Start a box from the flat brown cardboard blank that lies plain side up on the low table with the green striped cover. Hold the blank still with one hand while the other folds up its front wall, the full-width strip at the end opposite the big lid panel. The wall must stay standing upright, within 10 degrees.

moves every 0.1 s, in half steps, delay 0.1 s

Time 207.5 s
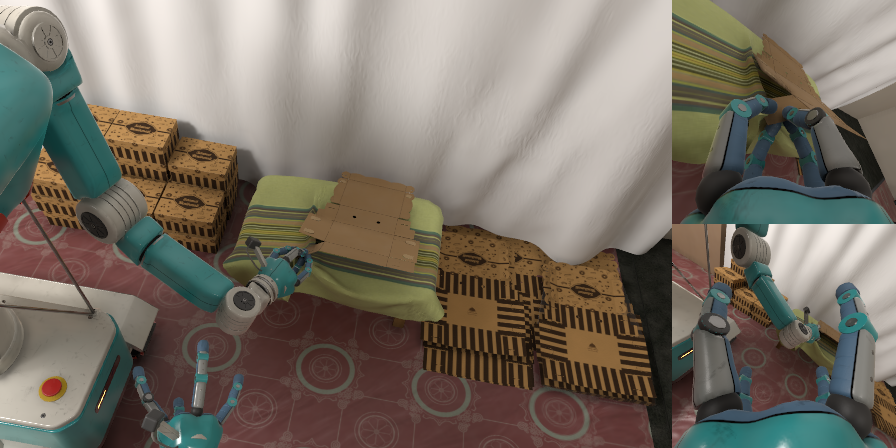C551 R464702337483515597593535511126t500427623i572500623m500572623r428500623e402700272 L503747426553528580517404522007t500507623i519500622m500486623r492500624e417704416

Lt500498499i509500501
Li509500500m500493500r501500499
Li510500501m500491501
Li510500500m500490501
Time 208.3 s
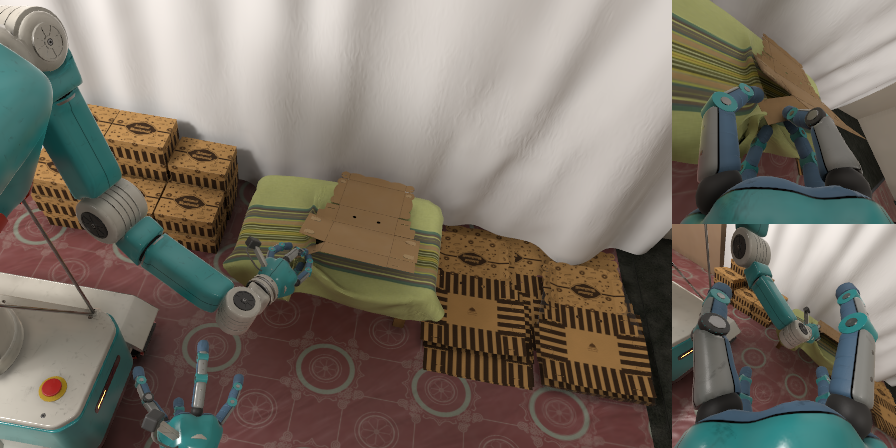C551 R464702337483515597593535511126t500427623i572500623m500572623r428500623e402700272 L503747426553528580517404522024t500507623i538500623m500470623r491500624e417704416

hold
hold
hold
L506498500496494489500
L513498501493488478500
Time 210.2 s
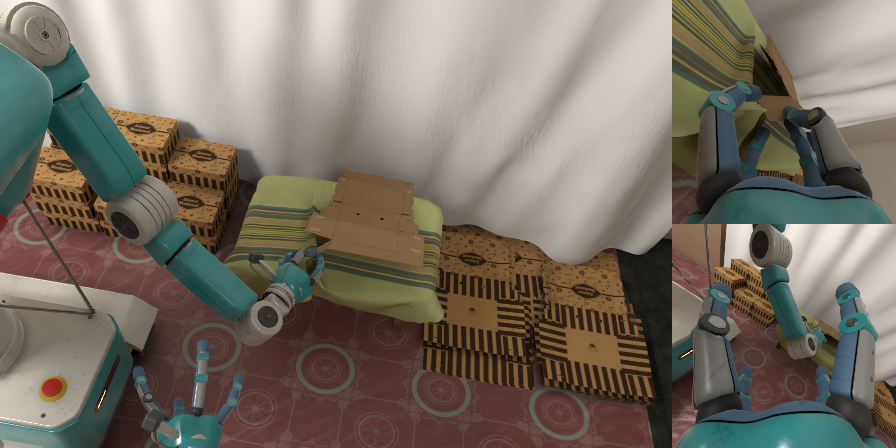C551 R464702337483515597593535511126t500427623i572500623m500572623r428500623e402700272 L509747426545521587480408532028t500507623i540500623m500466624r491500624e433695410

hold
hold
Li491500500m500491499
Li494500502
Lt500498499i494500502
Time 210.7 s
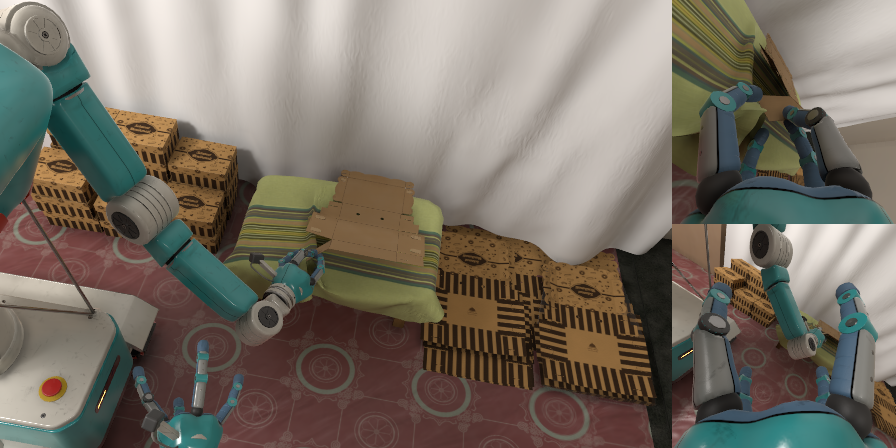C551 R464702337483515597593535511126t500427623i572500623m500572623r428500623e402700272 L509747426545521587480408532032t500507623i537500623m500462624r491500624e433695410

Li494500502r501500500
Li494500502
Li494500501
Li494500501
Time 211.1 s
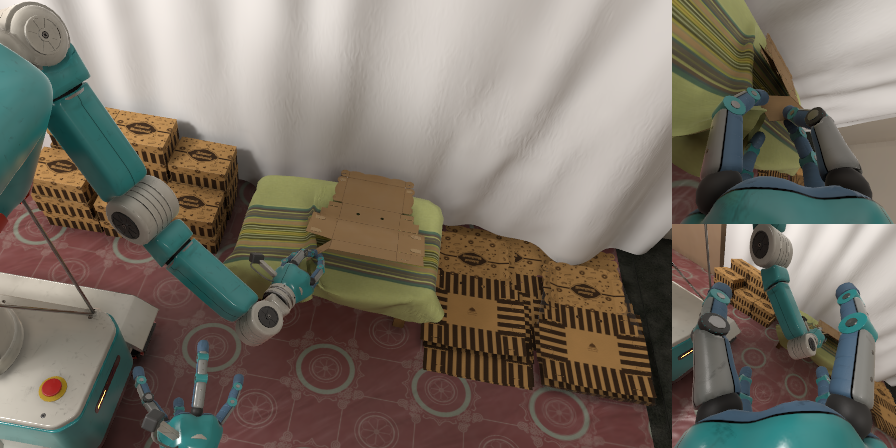C551 R464702337483515597593535511126t500427623i572500623m500572623r428500623e402700272 L509747426545521587480408532037t500508623i530500626m500457623r491500624e433695410

Li493500500
hold
hold
L500498500
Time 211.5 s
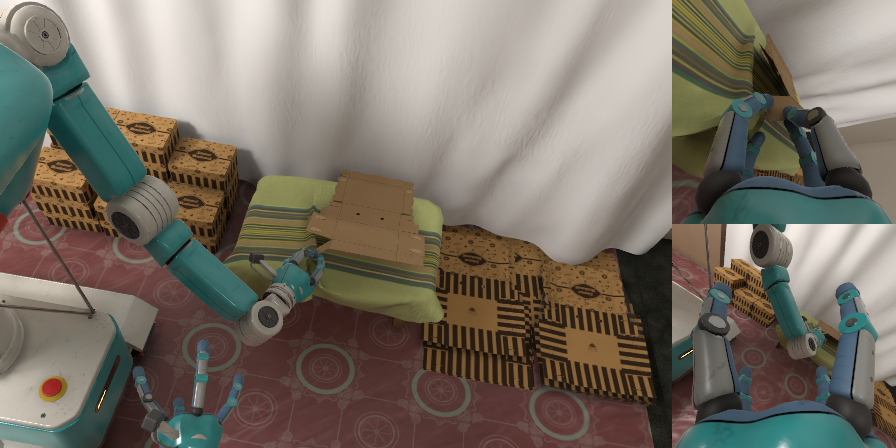C551 R464702337483515597593535511126t500427623i572500623m500572623r428500623e402700272 L509747426545521587480408532037t500508623i524500626m500457623r491500624e433695410

L502500501499502502500
L503500500
L503500500497502500500
L506500500497502500500
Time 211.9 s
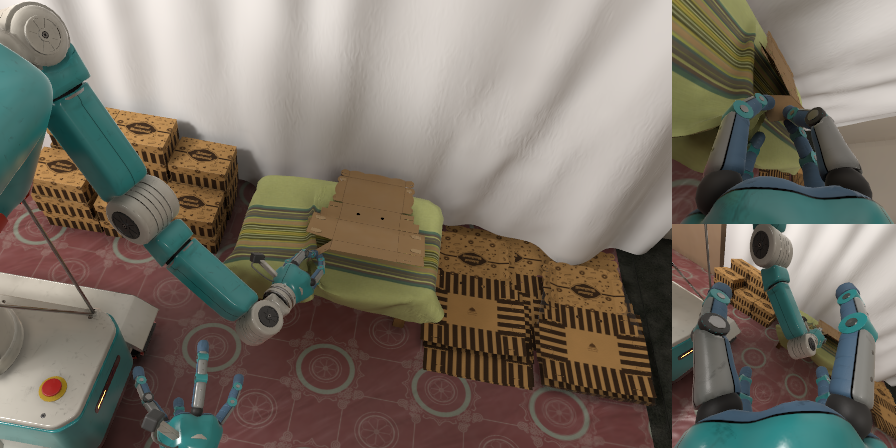C551 R464702337483515597593535511126t500427623i572500623m500572623r428500623e402700272 L510748426546522586481408533038t500508623i523500626m500457623r491500624e434695410

L506504500497504500500
L507502498497504500500
L506502500496504502500
L506502500
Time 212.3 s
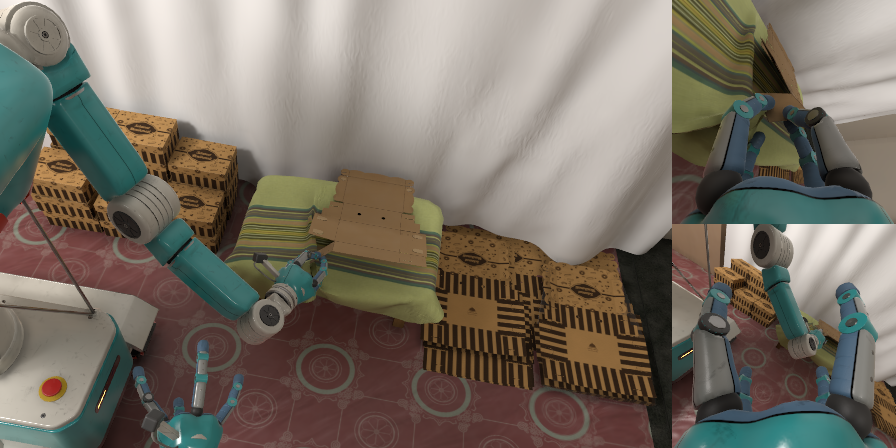C551 R464702337483515597593535511126t500427623i572500623m500572623r428500623e402700272 L511749425548524584482408536038t500508623i523500626m500457623r491500624e434695411

L503502500497502500500
hold
hold
hold
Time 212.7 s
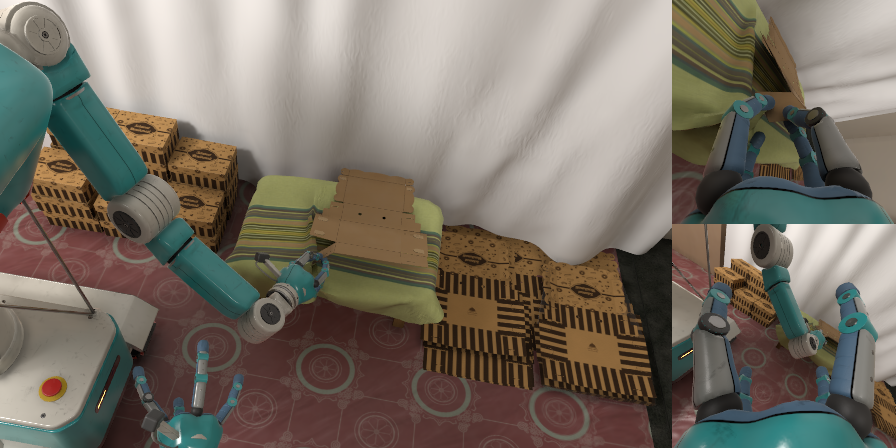C551 R464702337483515597593535511126t500427623i572500623m500572623r428500623e402700272 L512750425549526583483409538038t500508623i523500626m500457623r491500624e434695411

hold
hold
Li494500499m500502501
Li503500499m500508502
Lm500507502
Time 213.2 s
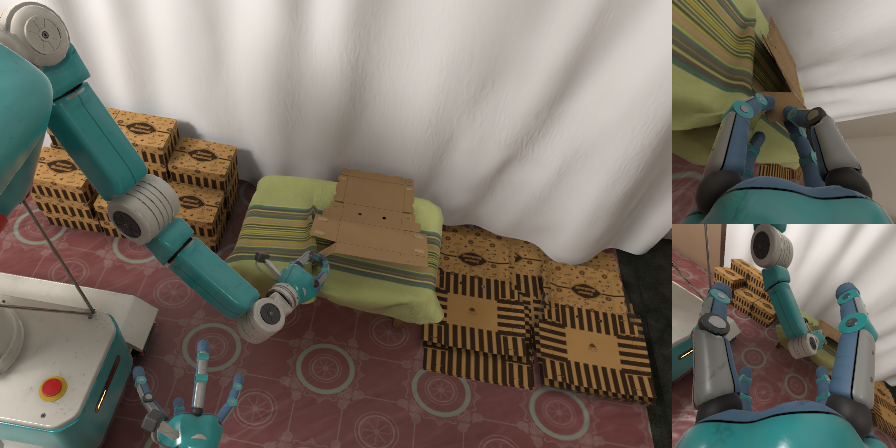C551 R464702337483515597593535511126t500427623i572500623m500572623r428500623e402700272 L512750425549526583483409538037t500508623i522500626m500457623r491500624e434695411

Li505500499m500508501
Li501500498m500509500
Li499500498m500510500
Lm500510500
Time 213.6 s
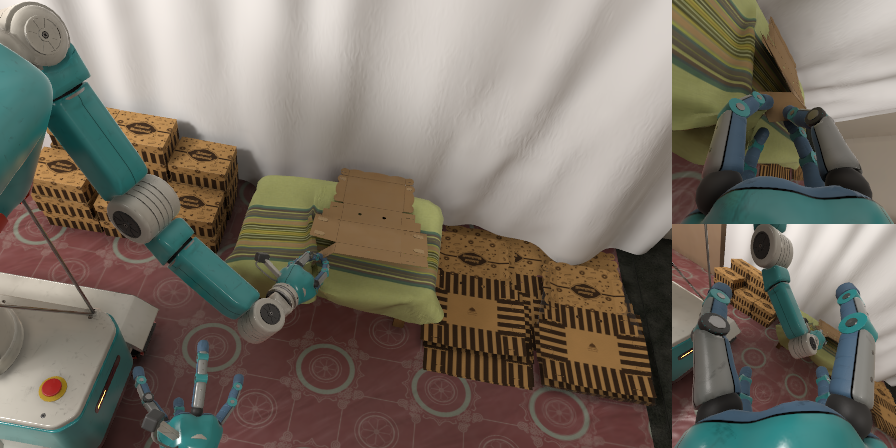C551 R464702337483515597593535511126t500427623i572500623m500572623r428500623e402700272 L512750425549526583483409538029t500508623i524500624m500465625r491500624e434695411

Lm500510499
hold
hold
L499496502503502508500
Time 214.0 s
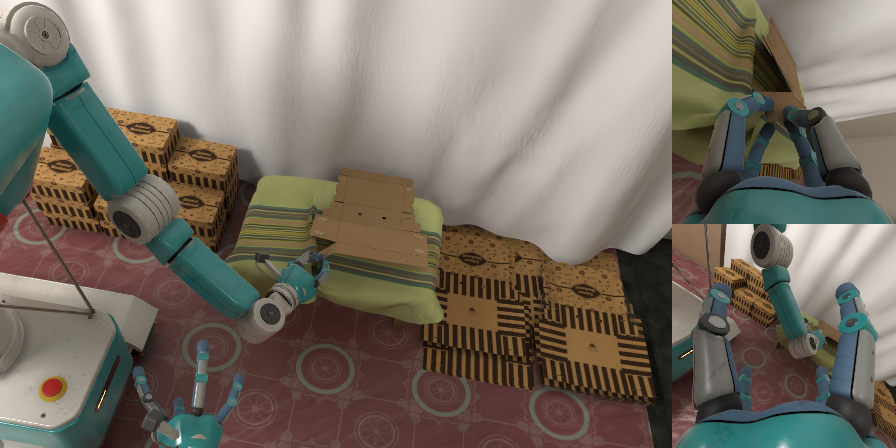C551 R464702337483515597593535511126t500427623i572500623m500572623r428500623e402700272 L512750425549526583483409538018t500508623i523500623m500476624r491500624e434695411

L496494502507504519500
L494492500509504524500
L494490500509504526500
L493492502507504525500
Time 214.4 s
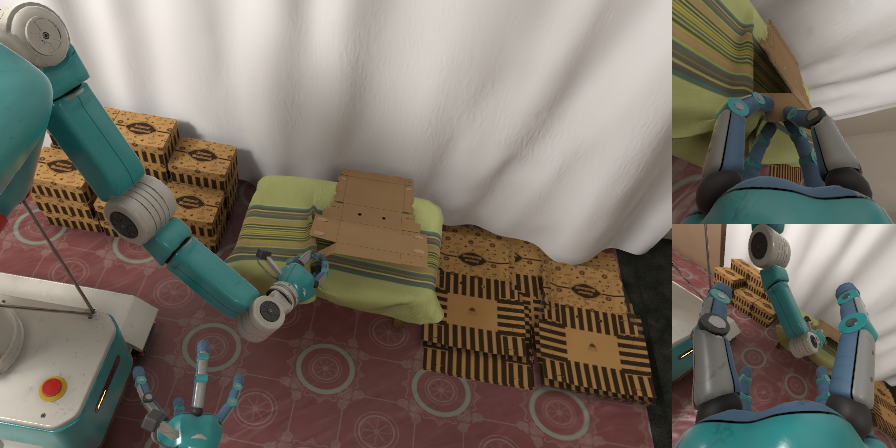C551 R464702337483515597593535511126t500427623i572500623m500572623r428500623e402700272 L511749425547528583497406534016t500508623i523500623m500478624r491500624e431697411

L493492502506504521500
L497494500505504512500
hold
hold
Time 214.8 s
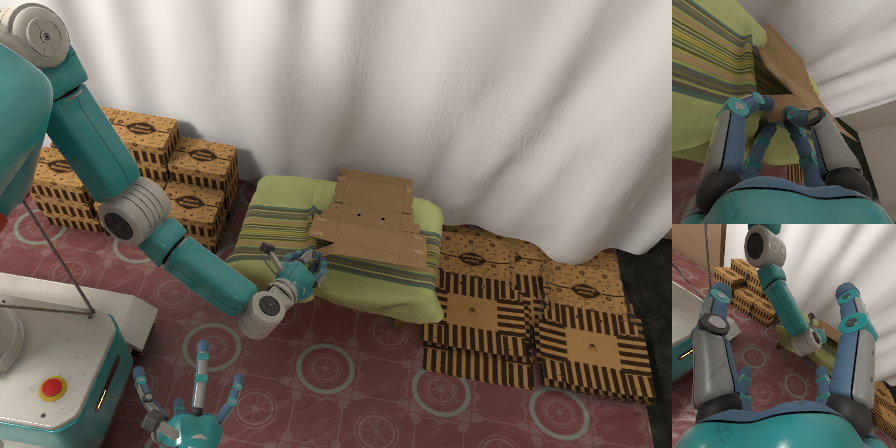C551 R464702337483515597593535511126t500427623i572500623m500572623r428500623e402700272 L510749426546531583511405530016t500508623i523500623m500478624r491500624e429698412

hold
Li494500501m500507500
Li492500500m500509498
Li492500499m500510498
Li490500497m500511496
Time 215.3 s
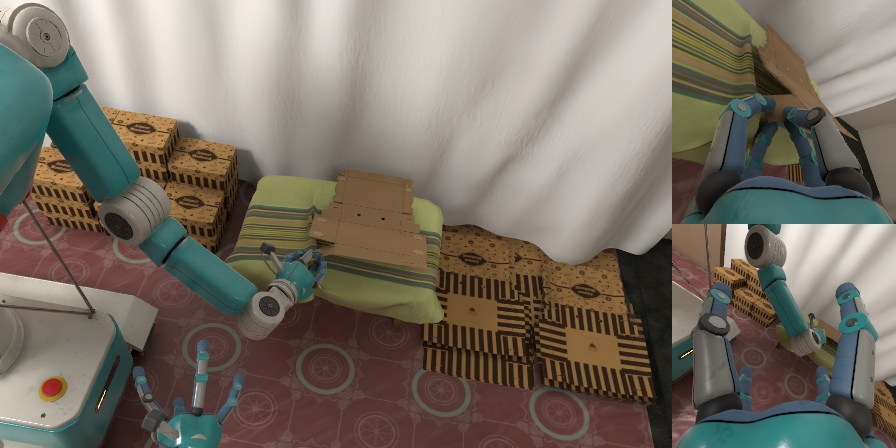C551 R464702337483515597593535511126t500427623i572500623m500572623r428500623e402700272 L510749425546531583511405530012t500508623i520500624m500482624r491500624e429698412

Li490500497m500510497
Li490500497m500510496
Li491500497m500510496
hold
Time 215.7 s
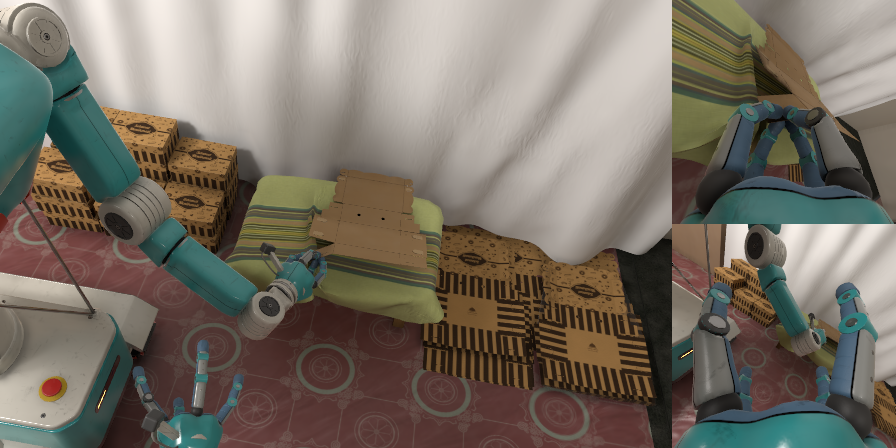C551 R464702337483515597593535511126t500427623i572500623m500572623r428500623e402700272 L510749425546531583511405530001t500508623i510500621m500493621r491500624e430698412

hold
hold
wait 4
L497496500502504507500
L494496500504510517500
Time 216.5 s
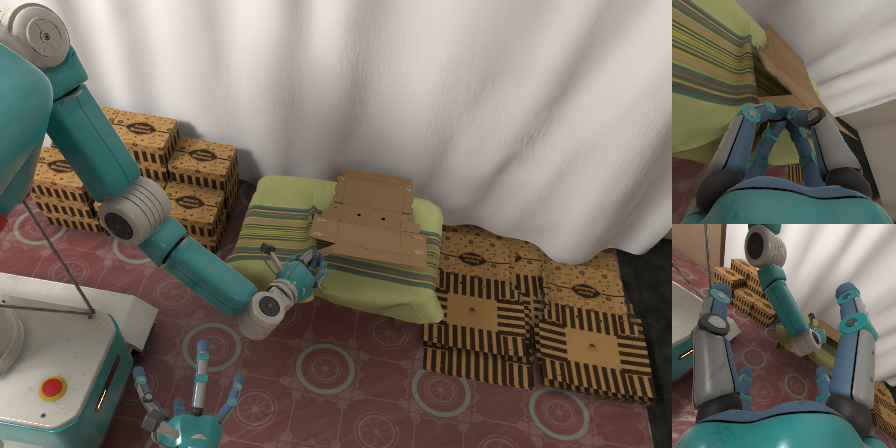C551 R464702337483515597593535511126t500427623i572500623m500572623r428500623e402700272 L510749425546531583511405530000t500508623i509500622m500494621r491500625e430698412

L491496498506514524500e477516514
L490496496507516528500
L490496496507516528500
L490496494509518529500
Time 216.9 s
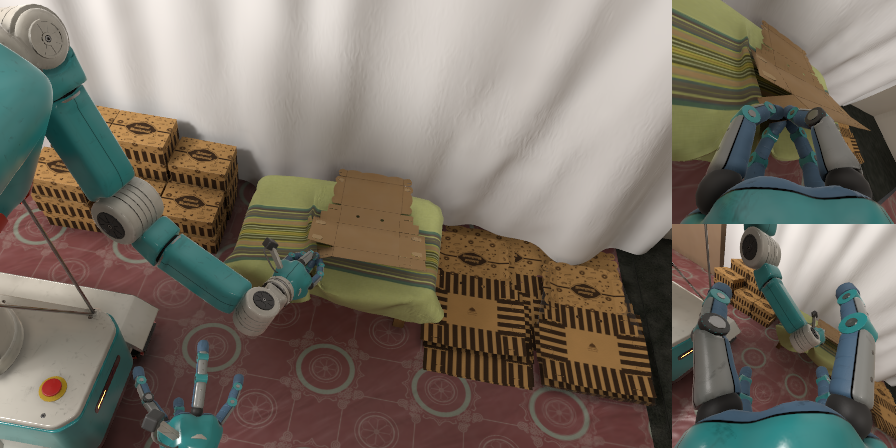C551 R464702337483515597593535511126t500427623i572500623m500572623r428500623e402700272 L509749425548536580529407524000t500508623i509500622m500494621r491500625e425700414

L488498492509518529500
L489498491508518531500
L489496491508518531500
L489496491509518529500
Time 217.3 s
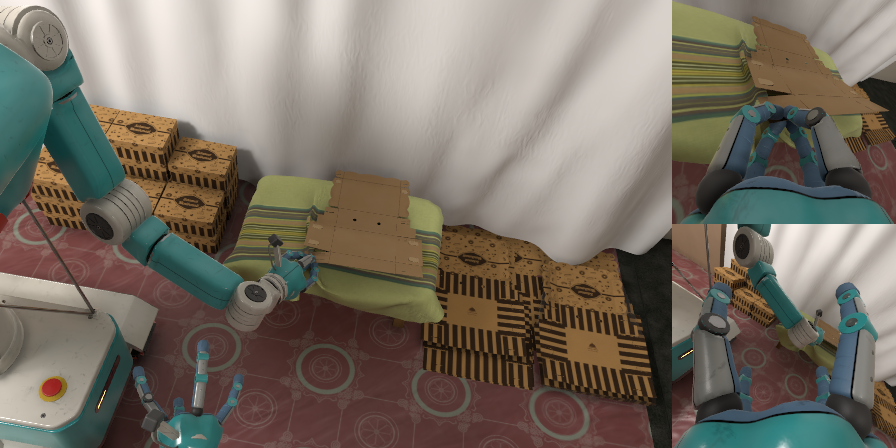C551 R464702337483515597593535511126t500427623i572500623m500572623r428500623e402700272 L507749423550542576552415513000t500508623i509500622m500494621r491500625e419703415

L492496488509518529500
L495496488508518531500
L496496489506518529500t500498499
L498498487506516527500e502500501
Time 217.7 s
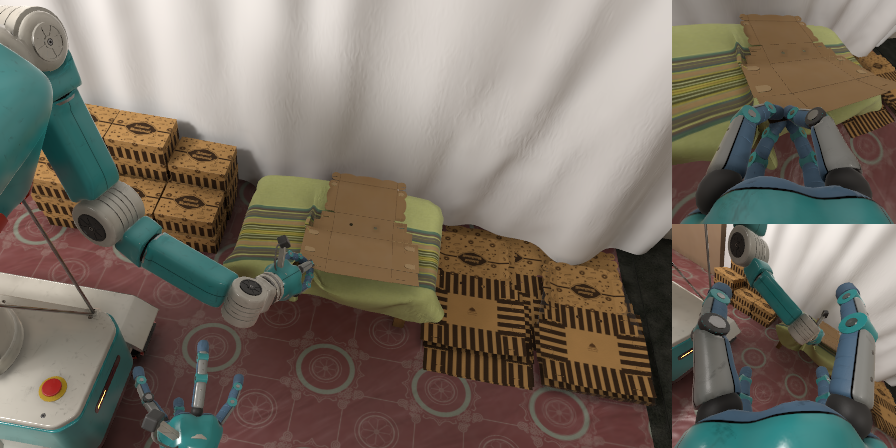C551 R464702337483515597593535511126t500427623i572500623m500572623r428500623e402700272 L505749421550549572571429500000t500508623i509500622m500494621r491500625e416703414

L498498487506514524500e506500502
L501496490506512521500
L500496494
L498496499500502503500
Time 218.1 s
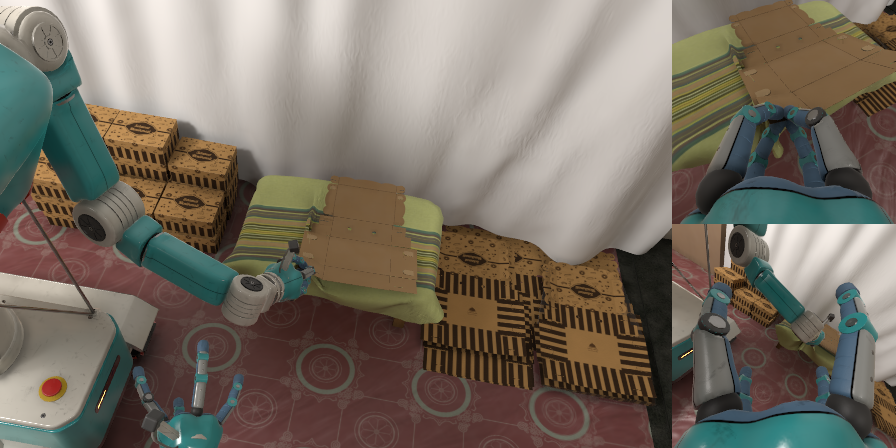C551 R464702337483515597593535511126t500427623i572500623m500572623r428500623e402700272 L505749418548555568582444488000t500508624i509500622m500494621r491500625e417703414

hold
hold
hold
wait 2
L502498501499496492500
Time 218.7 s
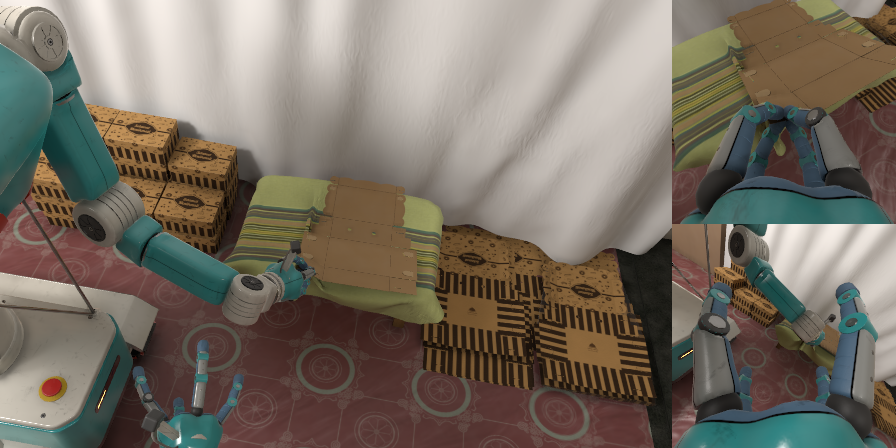C551 R464702337483515597593535511126t500427623i572500623m500572623r428500623e402700272 L505749418547556568583445488000t500508624i509500622m500494621r491500625e416703414

L504498501498490485500
L507496501494488479500
L507496501494486473500
L507498501495484472500
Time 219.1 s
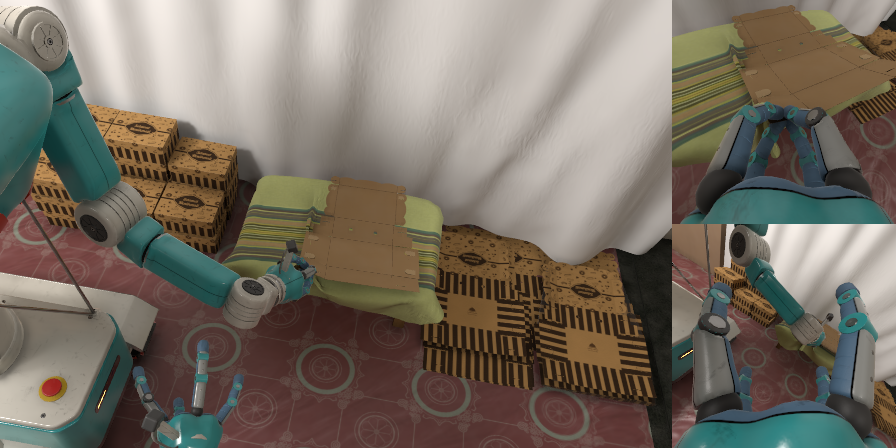C551 R464702337483515597593535511126t500427623i572500623m500572623r428500623e402700271 L506749418549552570576435495000t500508624i509500622m500494621r491500625e417703414

L507498501494484471500
L507498501493484472500
L509498502493484472500
L509496502494484471500
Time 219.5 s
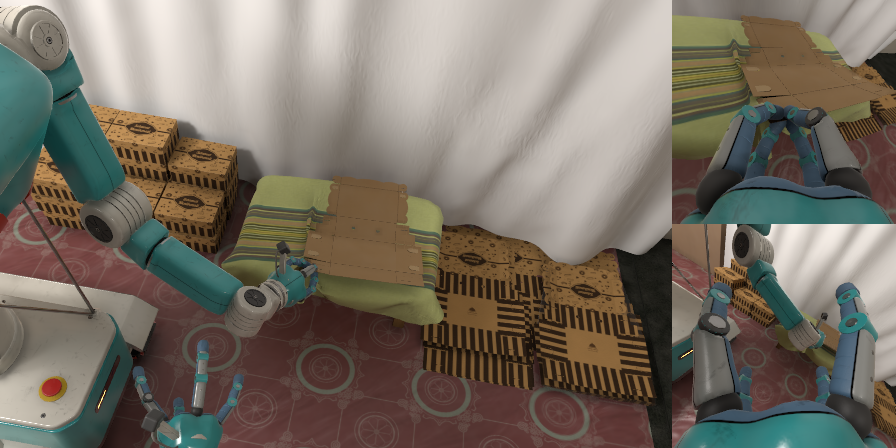C551 R464702337483515597593535511126t500427623i572500623m500572623r428500623e402700271 L508749418551544574560420507000t500508624i509500622m500494621r491500625e420702412

L506498502494484471500
L506498502494484471500
L506498502494484471500
L506498502493484472500
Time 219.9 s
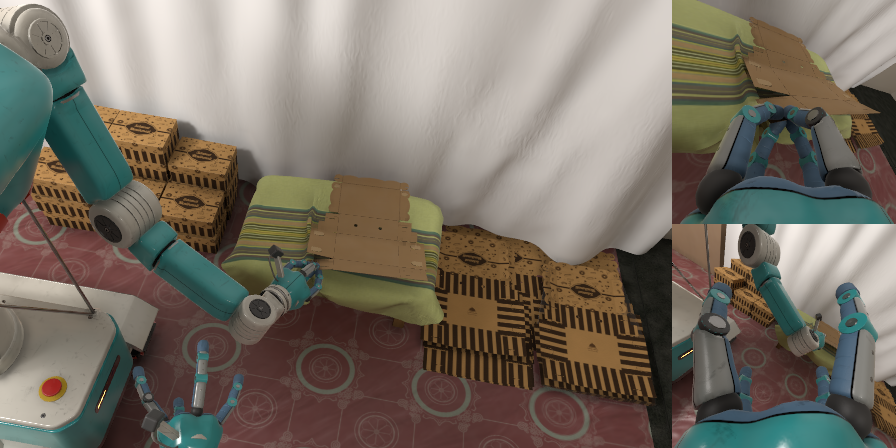C551 R464702337483515597593535511126t500427623i572500623m500572623r428500623e402700271 L509749419550536579539410516000t500508624i509500622m500494621r491500625e425699411

L506498502494484473500
L506496502494486476500
L504496501495490482500
L502498501496494489500
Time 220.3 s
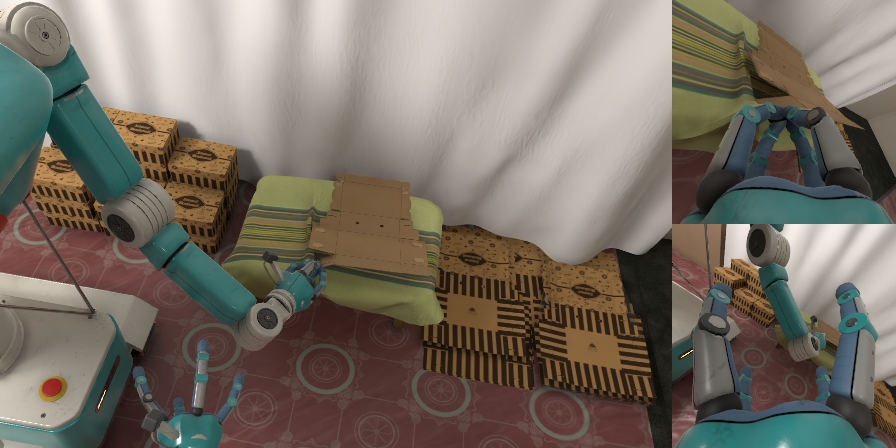C551 R464702337483515597593535511126t500427623i572500623m500572623r428500623e402700271 L510749420547530583520405524000t500508624i509500622m500494621r491500625e432695409

hold
Lr501500499
hold
hold
L500492500498498493500
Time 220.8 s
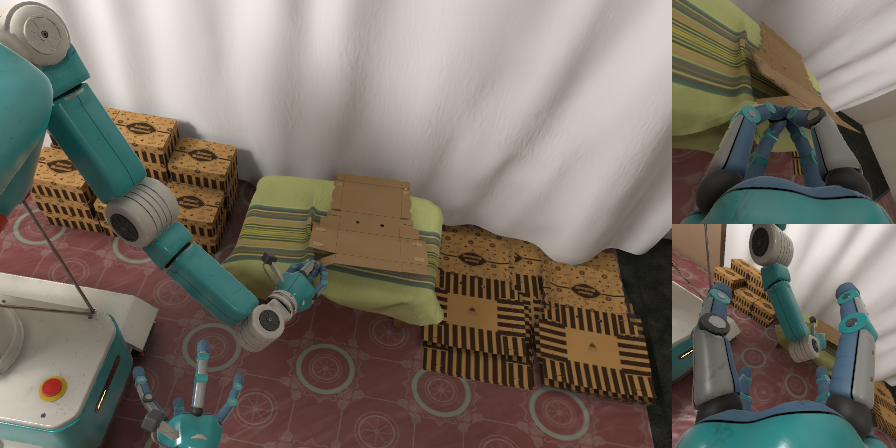C551 R464702337483515597593535511126t500427623i572500623m500572623r428500623e402700271 L511749420547530583516404525000t500508624i509500622m500494621r490500624e434694408

L499488502495494485500
L499486502490492478500
L497486503488490474500
L497484503488488474500
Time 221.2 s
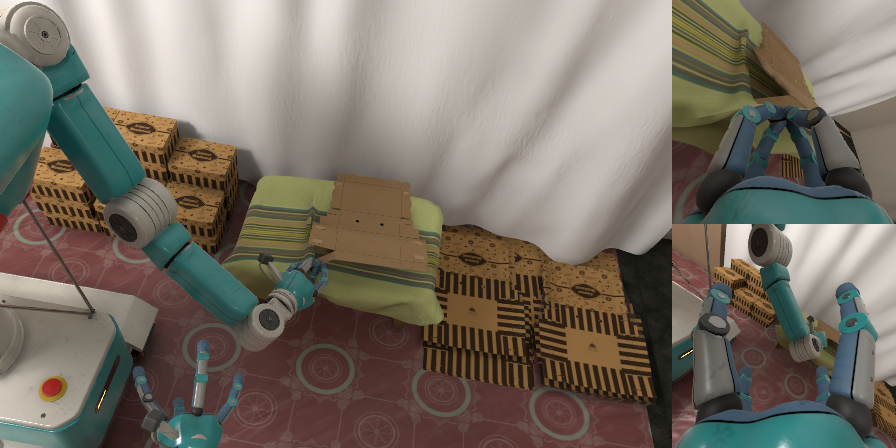C551 R464702337483515597593535511126t500427623i572500623m500572623r428500623e402700272 L511747420547528584503405530000t500508624i509500622m500494621r490500624e433694408

L497484503489488477500
L500486503493494486500
L500488503
L499492502501500498500
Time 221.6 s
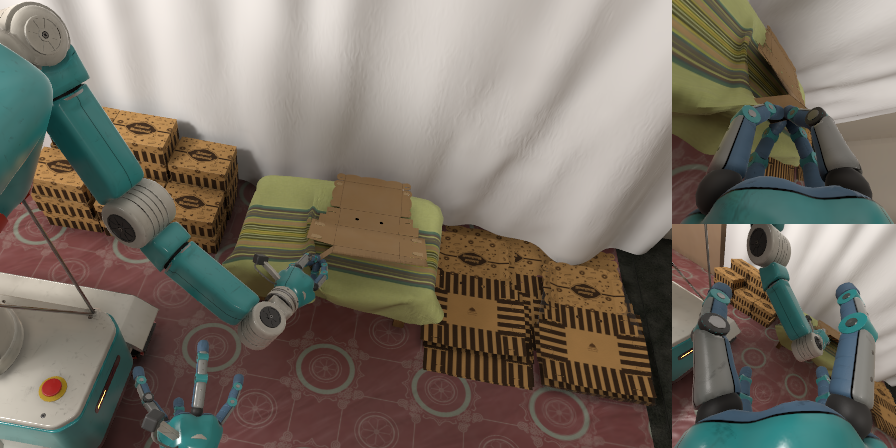C551 R464702337483515597593535511126t500427623i572500623m500572623r428500623e402700272 L510745421545527585488407536000t500508624i509500622m500494621r490500624e432695408

hold
hold
hold
hold
hold
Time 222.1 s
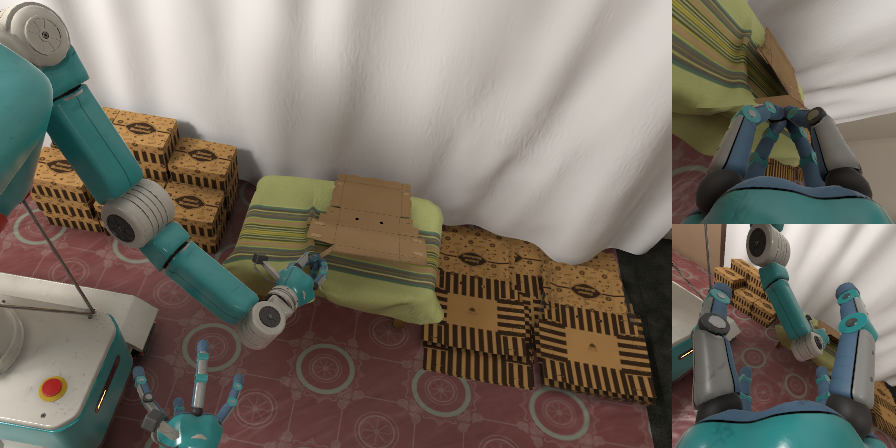C551 R464702337483515597593535511126t500427623i572500623m500572623r428500623e402700272 L510745421545527585488407535000t500508624i509500622m500494621r490500624e432695408

hold
L502498501495498493500
L500498503492494485500
L500498506492490479500
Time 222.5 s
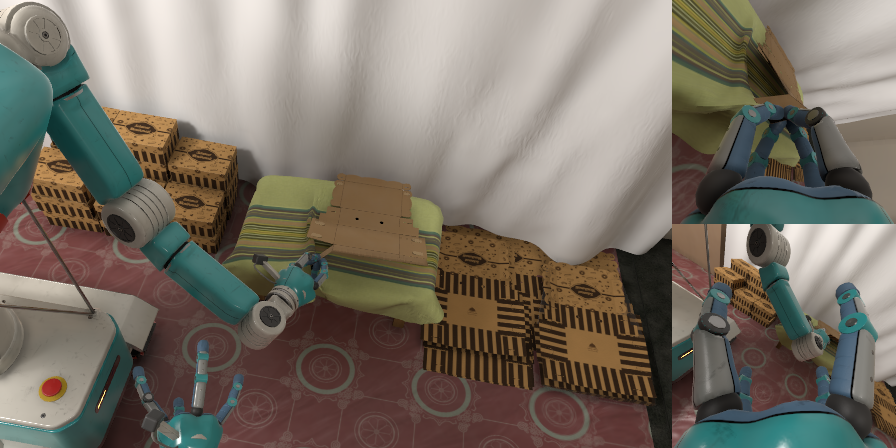C551 R464702337483515597593535511126t500427623i572500623m500572623r428500623e402700271 L511745421545527585484409537000t500508623i509500622m500494621r490500624e432695408

L500498506489490477500
L502500504487490475500
L502500504486488474500
L502498504486488474500
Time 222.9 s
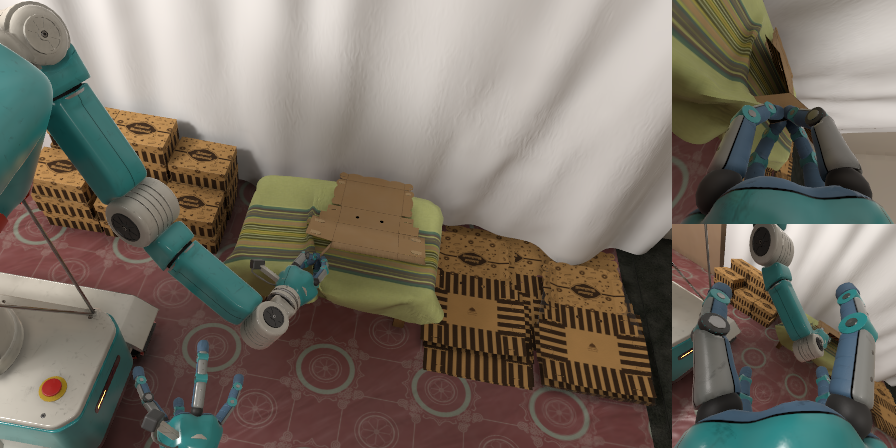C551 R464702337483515597593535511126t500427623i572500623m500572623r428500623e402700271 L511745422543526587465416543000t500508623i509500622m500494621r490500624e434693408

L500500506487488475500
L500500506489490479500
L500500503490492484500
L499498502
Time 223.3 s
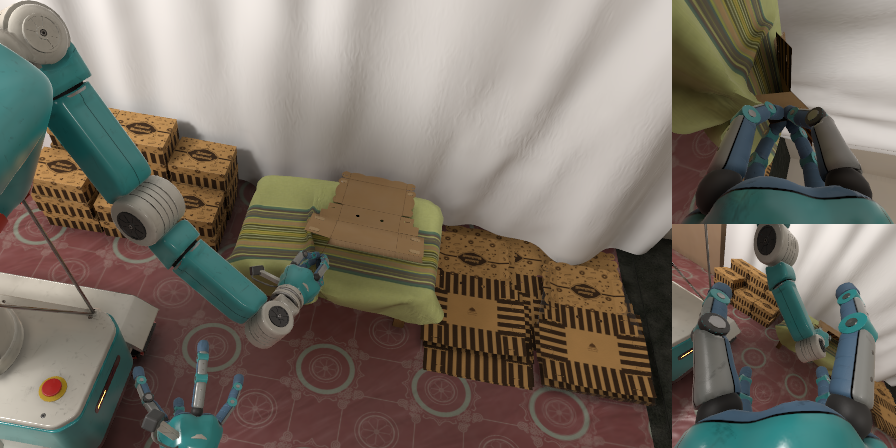C551 R464702337483515597593535511126t500427623i572500623m500572623r428500623e402700271 L511746423540527588448428546000t500508623i509500622m500494621r490500624e437691407

hold
hold
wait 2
L498498499500502500500
L500498497506508511500
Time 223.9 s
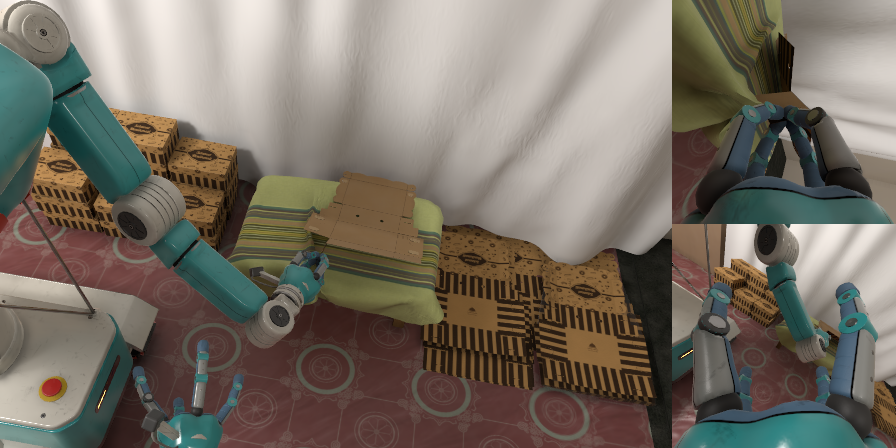C551 R464702337483515597593535511126t500427623i572500623m500572623r428500623e402700272 L511746423539527588446430546000t500508623i509500622m500494621r490500624e437691407

L501498496514516523500
L501498496521524534500
L501500496524530542500e472526520
L500502494529534549500
